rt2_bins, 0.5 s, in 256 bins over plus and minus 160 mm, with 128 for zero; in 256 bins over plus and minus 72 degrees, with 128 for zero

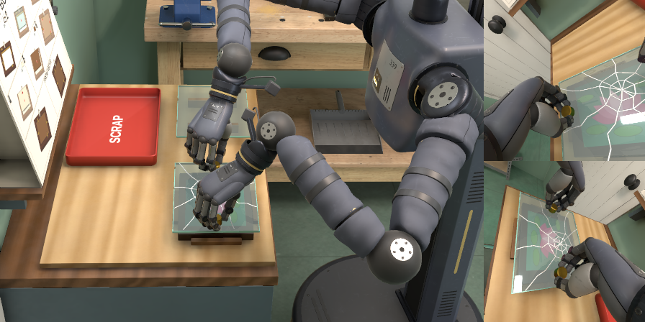R 505 55 68, -1 -1 -100, 64 77 -1, 16, tips 16 32 124, 21 64 125, 4 62 125, -12 57 122, -28 59 109. L 531 230 68, 0 0 -100, -99 -11 0, 15, tips 15 -33 123, 21 -64 125, 3 -62 125, -12 -57 122, -28 -59 109. Base. Camera 754 1415 1092, -18 -79 -59, -98 20 3

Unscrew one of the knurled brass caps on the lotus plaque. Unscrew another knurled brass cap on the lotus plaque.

0 128 128 128 128 128 129 198 128 109 134 128 142 132 127 135 130 128 131 128 128 131 128 128 128 128 128 127 128 201 125 150 136 129 112 133 127 118 131 128 125 128 128 125 128 128 128 128
